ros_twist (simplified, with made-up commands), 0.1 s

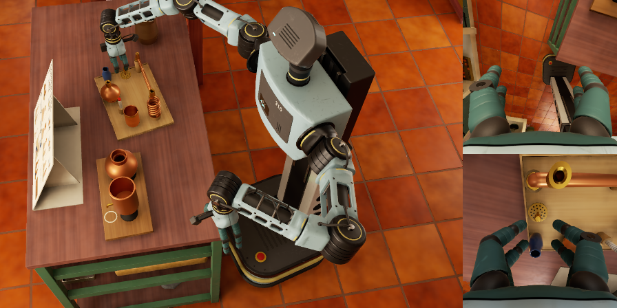R 433 -620 852, -1 1 -100, 3 100 1, 38, tips 19 -27 131, 19 27 131, -19 27 131, -19 -27 131. L 406 259 1090, 0 0 -100, 0 -100 0, 112, tips 19 66 131, 19 -66 131, -19 -66 131, -19 66 131. Base. Camera 690 796 2445, -26 -46 -85, -90 43 4

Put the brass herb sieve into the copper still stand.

right_twist: {linear: {x: -0.001, y: -0.005, z: -0.011}, angular: {x: 0.00, y: 0.00, z: 0.00}}
right_gripper: {position: 0.038}
right_thumb: {thumb_x: 0.000, thumb_y: 0.000, thumb_z: 0.000}
right_index: {index_x: 0.000, index_y: 0.000, index_z: 0.000}
right_middle: {middle_x: 0.000, middle_y: 0.000, middle_z: 0.000}
right_ring: {ring_x: 0.000, ring_y: 0.000, ring_z: 0.000}
left_twist: {linear: {x: 0.000, y: 0.000, z: 0.000}, angular: {x: 0.00, y: 0.00, z: 0.00}}
left_gripper: {position: 0.112}
left_thumb: {thumb_x: 0.000, thumb_y: 0.000, thumb_z: 0.000}
left_index: {index_x: 0.000, index_y: 0.000, index_z: 0.000}
left_middle: {middle_x: 0.000, middle_y: 0.000, middle_z: 0.000}
left_ring: {ring_x: 0.000, ring_y: 0.000, ring_z: 0.000}
cmd_vel: {linear: {x: 0.000, y: 0.000}, angular: {z: 0.00}}
